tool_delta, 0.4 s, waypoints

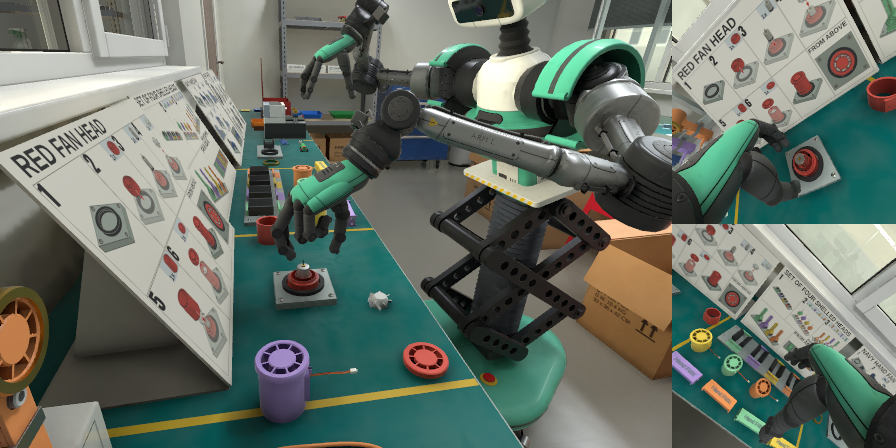R -13 84 981, 0 100 0, -95 0 -31, 96, tips 15 -12 123, 21 106 124, 4 106 125, -13 107 122, -28 104 102. L -26 257 498, -4 100 1, 96 4 28, 51, tips 15 -14 124, 24 -80 125, 6 -80 126, -10 -40 66, -22 -39 60. Camera 340, 1 40 92, 100 -3 0

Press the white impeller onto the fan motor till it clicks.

R500499500500500501500 L459571497500501499501t500501500i500500500m500500500r500500500l500500500
